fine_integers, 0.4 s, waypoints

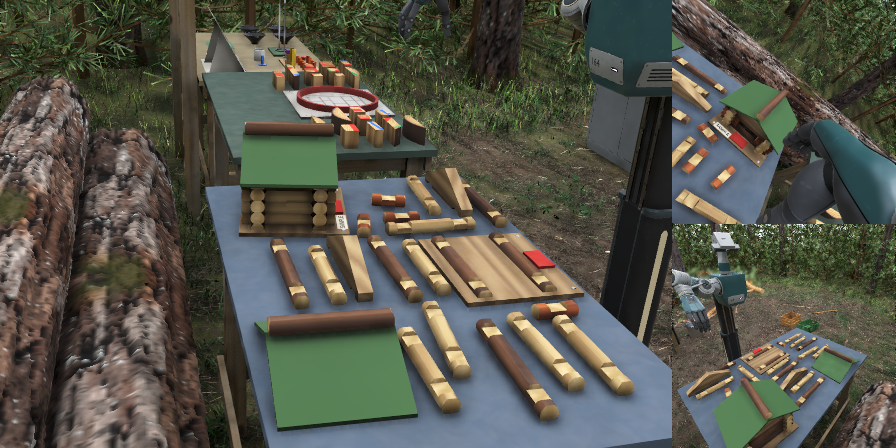R 396 -336 459, -2 0 -100, 100 -1 -2, 92, tips 15 -7 124, 21 100 125, 4 101 125, -12 101 122, -28 100 104. Base. Camera 1070 1497 789, -22 -89 -41, -97 23 4
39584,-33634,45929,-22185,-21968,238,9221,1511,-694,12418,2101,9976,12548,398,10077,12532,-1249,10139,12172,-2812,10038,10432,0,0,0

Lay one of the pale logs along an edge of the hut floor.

37830,-34453,37650,-22093,-21331,1040,5653,1510,1234,12441,2101,8115,12558,400,8128,12530,-1248,8162,12166,-2716,8612,10943,-68,18,-7
